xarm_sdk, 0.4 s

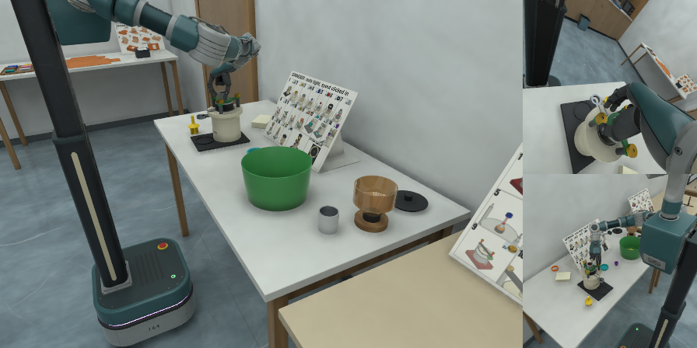R 452 7 959, -9 9 -99, -67 73 12, 31, tips 15 24 125, 24 69 125, 7 70 125, -10 40 66, -22 39 59. Base. Camera 29 -1288 1333, 36 80 -48, 90 -43 -4
arm.set_servo_cartesian([451.9, 6.8, 959.2, 172.8, -0.2, -137.5])
arm.set_gripper_position(274)
arm.move_thumb(15.3, 23.6, 124.8)
arm.move_index(23.6, 69.3, 125.4)
arm.move_middle(6.6, 70.0, 125.4)
arm.move_ring(-10.1, 40.4, 66.1)
arm.move_little(-21.6, 39.2, 59.5)
base.move(0.0, 0.0, 0.0)

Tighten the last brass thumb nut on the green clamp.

arm.set_servo_cartesian([453.2, 7.8, 959.0, 172.5, -0.7, -92.4])
arm.set_gripper_position(271)
arm.move_thumb(15.4, 23.7, 124.8)
arm.move_index(23.7, 68.8, 125.5)
arm.move_middle(6.6, 70.1, 125.3)
arm.move_ring(-10.1, 40.4, 66.3)
arm.move_little(-21.5, 38.8, 59.5)
